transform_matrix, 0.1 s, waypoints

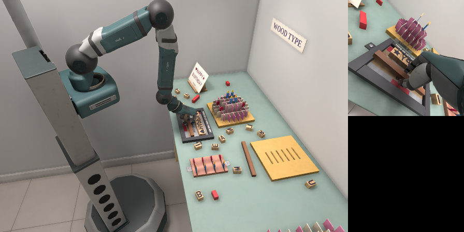R 428 -195 21, 3 1 -100, 85 -52 2, 8, tips 15 31 124, 15 63 125, 7 45 63. Base. Camera -128 -844 824, 44 61 -66, 79 -62 -5
matrix: 0.524 0.852 0.026 0.428 0.852 -0.524 0.006 -0.195 0.019 0.019 -1.000 0.021; gripper: 0.008; thumb: 0.015 0.031 0.124; index: 0.015 0.063 0.125; middle: 0.007 0.045 0.063
base: 0.000 0.000 0.000

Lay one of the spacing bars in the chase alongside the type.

matrix: 0.523 0.852 0.027 0.427 0.852 -0.524 0.007 -0.195 0.020 0.019 -1.000 0.028; gripper: 0.010; thumb: 0.015 0.029 0.124; index: 0.015 0.064 0.125; middle: 0.007 0.044 0.068
